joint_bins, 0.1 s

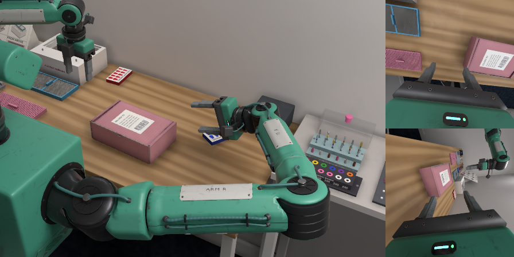R joints 117 69 -124 106 -10 52 2, 548 -239 184, 5 94 -34, 2 34 94, 70. L joints 113 42 -100 104 108 -92 57, 559 193 187, 0 0 -100, -5 -100 0, 70. Torso joints 499. Base. Camera -449 -711 993, 71 35 -61, 47 -88 4

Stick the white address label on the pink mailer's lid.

done
